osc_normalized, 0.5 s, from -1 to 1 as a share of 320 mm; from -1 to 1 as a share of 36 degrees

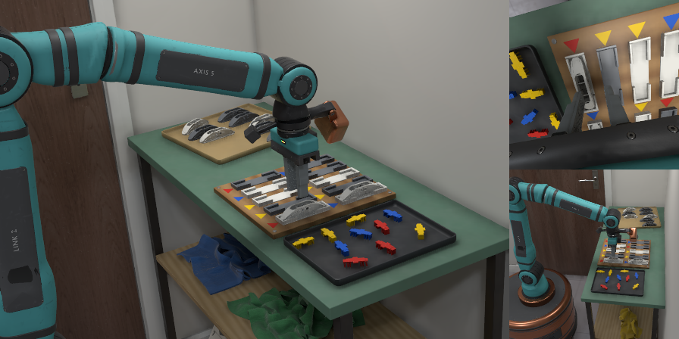R 628 3 66, 0 0 -100, -5 100 0, 31. Camera -30 -1305 761, 36 84 -40, 90 -43 -9

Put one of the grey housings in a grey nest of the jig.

[0.008, 0.305, 0.010, -0.008, 0.000, 0.051, 0.44]
